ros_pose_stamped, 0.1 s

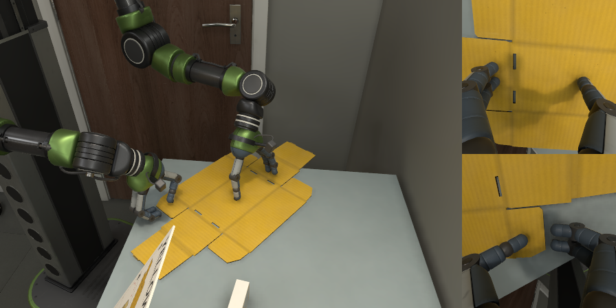R 391 -72 825, 25 9 -96, -31 -93 -17, 29, tips 0 -24 129, 12 23 131, -12 22 130. L 558 96 840, 24 -6 -97, -33 -95 -2, 116, tips 0 67 146, 12 -65 147, -12 -66 147. Base. Camera 818 -578 1476, -35 72 -61, 90 43 -1
right_pose: {position: {x: 0.3912, y: -0.0721, z: 0.8254}, orientation: {x: -0.976, y: 0.169, z: -0.116, w: 0.068}}
right_gripper: {position: 0.0290}
right_thumb: {thumb_x: 0.0000, thumb_y: -0.0236, thumb_z: 0.1294}
right_index: {index_x: 0.0115, index_y: 0.0229, index_z: 0.1306}
right_middle: {middle_x: -0.0115, middle_y: 0.0222, middle_z: 0.1296}
left_pose: {position: {x: 0.5581, y: 0.0962, z: 0.8396}, orientation: {x: 0.978, y: -0.165, z: 0.125, w: 0.009}}
left_gripper: {position: 0.1156}
left_thumb: {thumb_x: 0.0000, thumb_y: 0.0668, thumb_z: 0.1459}
left_index: {index_x: 0.0115, index_y: -0.0654, index_z: 0.1469}
left_middle: {middle_x: -0.0115, middle_y: -0.0663, middle_z: 0.1465}
base: {forward: 0.0000, left: 0.0000, turn_left: 0.000}

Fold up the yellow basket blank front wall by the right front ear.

right_pose: {position: {x: 0.3929, y: -0.0709, z: 0.8251}, orientation: {x: -0.976, y: 0.169, z: -0.116, w: 0.068}}
right_gripper: {position: 0.0300}
right_thumb: {thumb_x: 0.0000, thumb_y: -0.0236, thumb_z: 0.1291}
right_index: {index_x: 0.0115, index_y: 0.0229, index_z: 0.1304}
right_middle: {middle_x: -0.0115, middle_y: 0.0229, middle_z: 0.1304}
left_pose: {position: {x: 0.5569, y: 0.0966, z: 0.8213}, orientation: {x: 0.979, y: -0.164, z: 0.124, w: -0.008}}
left_gripper: {position: 0.1007}
left_thumb: {thumb_x: 0.0000, thumb_y: 0.0649, thumb_z: 0.1470}
left_index: {index_x: 0.0115, index_y: -0.0658, index_z: 0.1468}
left_middle: {middle_x: -0.0115, middle_y: -0.0627, middle_z: 0.1482}
base: {forward: 0.0001, left: 0.0000, turn_left: 0.000}
